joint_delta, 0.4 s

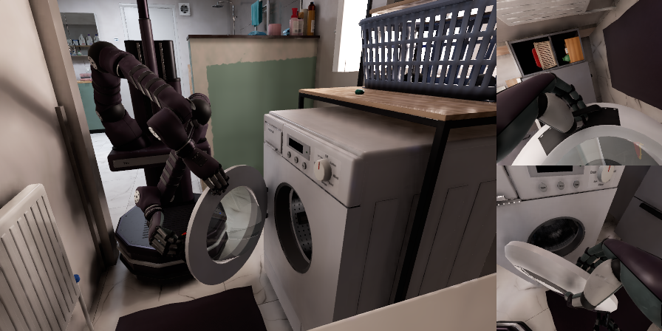R joints -27 55 5 79 12 34 -13, 570 179 687, -43 21 -88, 72 67 -18, 46, tips 15 9 140, 21 70 141, 4 71 141, -12 72 136, -27 73 120. L joints -6 82 7 106 -147 86 86, 613 49 482, 45 76 -47, -86 51 1, 6, tips 15 -36 139, 20 -58 140, 4 -55 139, -12 -50 134, -28 -57 120. Torso joints 301. Camera 1359 79 1051, -90 25 -36, 27 96 -2

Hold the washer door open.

R499501498498499506504493t500506500i500500499m500498500r500492500l500492500 L499501502496501499499505t500504500i500496500m500496500r500496500l500496500
